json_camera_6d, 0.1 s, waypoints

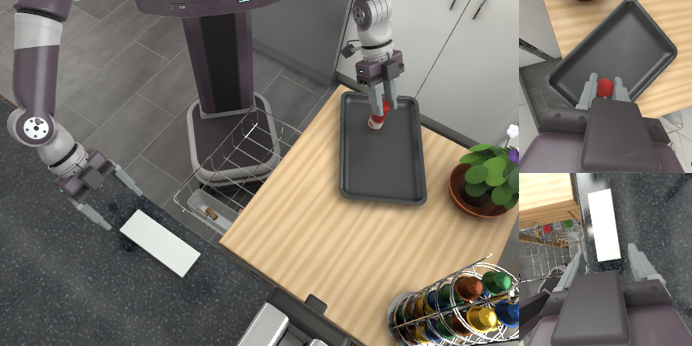R -287 69 795, 47 67 57, -57 73 -38, 80. L 296 -157 919, 28 82 50, -87 43 -22, 30. Camera 1746, 0 -46 -89
{"right": {"position": [-0.287, 0.069, 0.795], "rotation": [0.674, 0.146, -0.724, -0.568, 0.729, -0.382], "gripper": 0.080}, "left": {"position": [0.296, -0.157, 0.919], "rotation": [0.401, 0.375, -0.836, -0.872, 0.435, -0.224], "gripper": 0.030}}

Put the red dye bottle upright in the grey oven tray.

{"right": {"position": [-0.286, 0.069, 0.795], "rotation": [0.674, 0.145, -0.724, -0.568, 0.728, -0.383], "gripper": 0.080}, "left": {"position": [0.296, -0.157, 0.919], "rotation": [0.394, 0.384, -0.835, -0.879, 0.422, -0.220], "gripper": 0.062}}
